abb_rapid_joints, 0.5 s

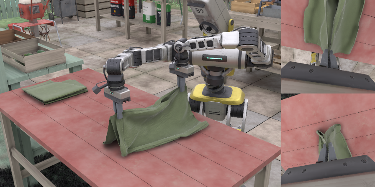R joints 98 28 -84 40 87 -102 41, 599 -306 961, 0 1 -100, -48 -87 -1, 5. L joints 122 -10 -95 96 120 -77 72, 263 -126 961, 1 1 -100, -48 -88 -1, 4. Torso joints 321. Base. Camera 1751 218 1609, -86 -32 -40, -33 94 -3
T_ROB_R: MoveAbsJ [97.7,28.4,-83.6,40.0,87.4,-101.5,40.8], vmax, fine, tool0;
T_ROB_R: g_MoveTo 5.2;
T_ROB_L: MoveAbsJ [121.7,-9.6,-95.5,96.5,120.1,-77.5,72.4], vmax, fine, tool0;
T_ROB_L: g_MoveTo 3.8;
Set_torso [320.5];
Set_base [0.0,0.0,0.0];

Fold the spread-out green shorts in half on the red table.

T_ROB_R: MoveAbsJ [98.5,28.3,-83.3,39.9,87.3,-102.5,40.3], vmax, fine, tool0;
T_ROB_R: g_MoveTo 4.4;
T_ROB_L: MoveAbsJ [122.2,-9.1,-94.6,96.1,120.7,-78.4,72.2], vmax, fine, tool0;
T_ROB_L: g_MoveTo 0.0;
Set_base [-0.1,0.0,0.0];
